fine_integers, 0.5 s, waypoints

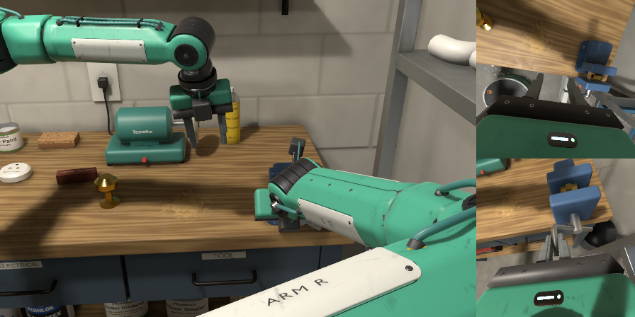R 707 -43 107, 49 51 -71, 71 -71 -1, 12. L 693 128 220, 24 9 -97, 71 -70 11, 50. Camera 120 -451 597, 67 58 -46, 66 -75 0
70733,-4296,10651,-24534,-10092,-10067,1199,69349,12759,21960,28596,12130,4041,4966

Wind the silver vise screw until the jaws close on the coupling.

76885,-10306,11005,-24592,-10059,-10203,878,69550,12615,21792,28618,12129,4035,4966
